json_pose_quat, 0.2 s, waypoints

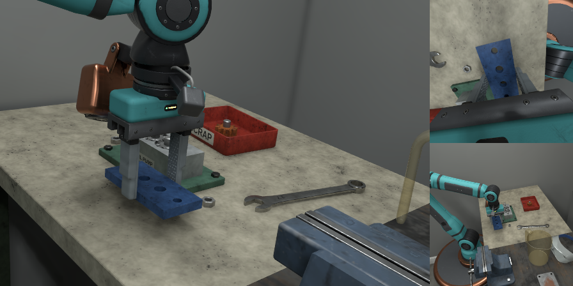R 295 -87 44, 0 0 -100, -100 0 0, 58. Camera -76 -586 339, 64 68 -35, 75 -65 11
{"arm": {"position": [0.295, -0.087, 0.044], "rotation": [0.002, 0.709, -0.705, 0.000], "gripper": 0.058}}

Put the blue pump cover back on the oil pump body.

{"arm": {"position": [0.322, -0.054, 0.092], "rotation": [0.001, 0.709, -0.705, -0.001], "gripper": 0.048}}
